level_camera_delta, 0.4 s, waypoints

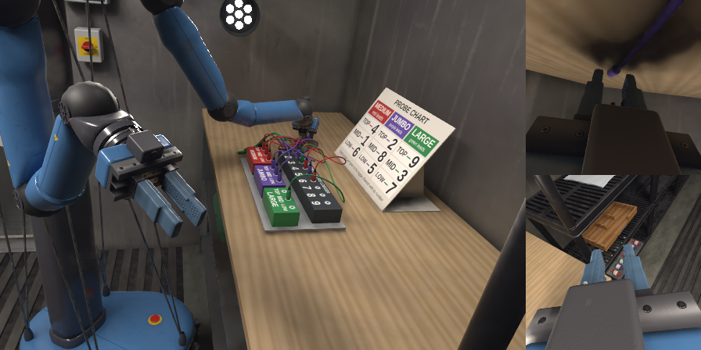R -70 273 414, 70 37 -61, -65 0 -76, 27. L 237 555 1535, 25 64 72, -95 0 33, 27. Base. Camera 581, 4 44 89, 100 -10 0

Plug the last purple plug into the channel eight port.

R500500499 L502509504500500500500 B500500500
